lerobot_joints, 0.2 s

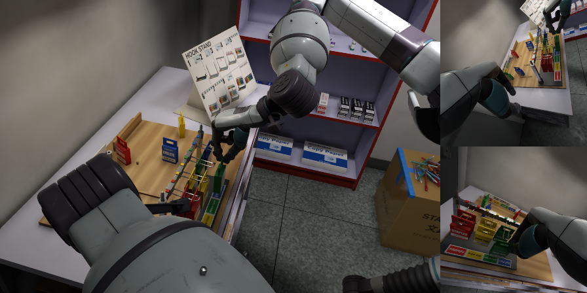R joints 140 35 -111 133 55 -84 115, 610 -29 195, 10 4 -99, 98 -19 9, 0, tips 21 51 153, 25 68 155, 9 55 79. L joints 134 69 -101 103 112 -59 -26, 710 332 253, 0 0 -100, -57 82 0, 11, tips 21 -36 153, 23 -81 155, 9 -54 93. Torso joints 421. Base. Camera 482 660 756, 16 -78 -60, -96 -26 8
{"right_j1.pos": 139.7, "right_j2.pos": 35.0, "right_j3.pos": -111.5, "right_j4.pos": 133.2, "right_j5.pos": 55.2, "right_j6.pos": -83.7, "right_j7.pos": 115.0, "right_grip.pos": 0, "right_thumb_x.pos": 21.1, "right_thumb_y.pos": 50.6, "right_thumb_z.pos": 152.9, "right_index_x.pos": 24.6, "right_index_y.pos": 67.9, "right_index_z.pos": 154.8, "right_middle_x.pos": 8.9, "right_middle_y.pos": 55.5, "right_middle_z.pos": 78.8, "left_j1.pos": 134.4, "left_j2.pos": 69.5, "left_j3.pos": -100.8, "left_j4.pos": 102.5, "left_j5.pos": 111.6, "left_j6.pos": -58.6, "left_j7.pos": -26.3, "left_grip.pos": 10, "left_thumb_x.pos": 21.5, "left_thumb_y.pos": -35.8, "left_thumb_z.pos": 153.4, "left_index_x.pos": 23.3, "left_index_y.pos": -80.6, "left_index_z.pos": 155.1, "left_middle_x.pos": 9.0, "left_middle_y.pos": -54.4, "left_middle_z.pos": 92.5, "t1.pos": 420.9, "forward.pos": 0.0, "left.pos": 0.0, "turn_left.pos": 0.0}

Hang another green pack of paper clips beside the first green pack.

{"right_j1.pos": 139.3, "right_j2.pos": 35.4, "right_j3.pos": -111.3, "right_j4.pos": 132.6, "right_j5.pos": 55.0, "right_j6.pos": -83.3, "right_j7.pos": 115.2, "right_grip.pos": 0, "right_thumb_x.pos": 22.2, "right_thumb_y.pos": 58.0, "right_thumb_z.pos": 150.6, "right_index_x.pos": 25.5, "right_index_y.pos": 60.0, "right_index_z.pos": 152.2, "right_middle_x.pos": 8.9, "right_middle_y.pos": 55.5, "right_middle_z.pos": 78.8, "left_j1.pos": 134.4, "left_j2.pos": 69.5, "left_j3.pos": -100.8, "left_j4.pos": 102.6, "left_j5.pos": 111.6, "left_j6.pos": -58.6, "left_j7.pos": -26.3, "left_grip.pos": 10, "left_thumb_x.pos": 21.6, "left_thumb_y.pos": -35.3, "left_thumb_z.pos": 153.0, "left_index_x.pos": 23.2, "left_index_y.pos": -80.5, "left_index_z.pos": 155.1, "left_middle_x.pos": 8.9, "left_middle_y.pos": -54.4, "left_middle_z.pos": 92.6, "t1.pos": 420.9, "forward.pos": 0.0, "left.pos": -0.1, "turn_left.pos": 0.0}
